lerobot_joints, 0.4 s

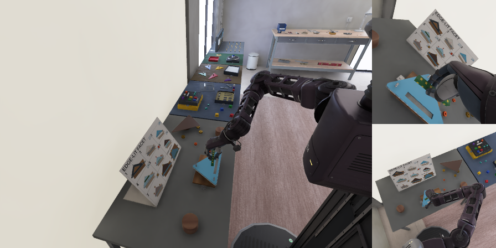R joints 74 51 -108 128 23 -66 87, 423 -100 882, 0 0 -100, 98 18 0, 6, tips 14 28 104, 21 46 105, 6 46 105, -8 36 47, -18 36 43. Torso joints 701. Base. Camera 309 488 1501, 30 -75 -59, -93 -35 -3
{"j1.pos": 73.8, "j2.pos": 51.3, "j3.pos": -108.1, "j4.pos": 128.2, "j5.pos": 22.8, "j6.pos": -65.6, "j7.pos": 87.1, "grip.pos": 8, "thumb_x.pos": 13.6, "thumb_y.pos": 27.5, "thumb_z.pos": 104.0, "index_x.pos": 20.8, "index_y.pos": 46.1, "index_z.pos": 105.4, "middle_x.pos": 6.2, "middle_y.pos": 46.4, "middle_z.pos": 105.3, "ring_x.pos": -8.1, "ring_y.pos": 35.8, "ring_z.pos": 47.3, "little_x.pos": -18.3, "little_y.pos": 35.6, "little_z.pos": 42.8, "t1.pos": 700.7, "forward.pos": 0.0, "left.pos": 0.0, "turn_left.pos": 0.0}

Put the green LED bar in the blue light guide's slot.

{"j1.pos": 73.8, "j2.pos": 51.5, "j3.pos": -108.1, "j4.pos": 128.1, "j5.pos": 22.8, "j6.pos": -65.4, "j7.pos": 87.0, "grip.pos": 0, "thumb_x.pos": 16.1, "thumb_y.pos": 48.9, "thumb_z.pos": 95.4, "index_x.pos": 17.6, "index_y.pos": 34.8, "index_z.pos": 100.5, "middle_x.pos": 4.3, "middle_y.pos": 35.8, "middle_z.pos": 100.1, "ring_x.pos": -8.2, "ring_y.pos": 36.0, "ring_z.pos": 47.2, "little_x.pos": -18.1, "little_y.pos": 35.6, "little_z.pos": 42.7, "t1.pos": 700.7, "forward.pos": -8.5, "left.pos": 21.7, "turn_left.pos": -4.9}
